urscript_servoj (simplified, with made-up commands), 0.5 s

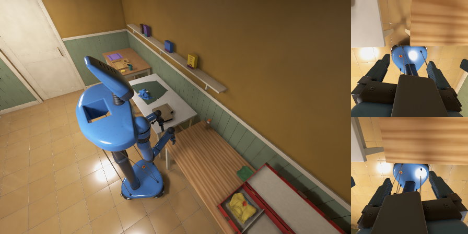R joints -17 -4 118 7 -109 10, 398 -94 1022, 6 14 -99, 17 -98 -13, 94. L joints -14 -4 119 7 -110 6, 401 111 1027, 6 -13 -99, -18 -98 12, 94. Torso joints 845. Base. Camera -83 -845 2364, 39 55 -73, 83 -55 3
right: servoj([-0.2894, -0.0634, 2.0612, 0.1232, -1.8993, 0.1661])
right: rq_move(0)
left: servoj([-0.2367, -0.0620, 2.0786, 0.1257, -1.9252, 0.1114])
left: rq_move(0)
set_torso([0.845])
set_base([0.000, 0.000, 0.0000])

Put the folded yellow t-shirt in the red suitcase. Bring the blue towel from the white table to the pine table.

set_base([0.000, 0.136, 0.0030])
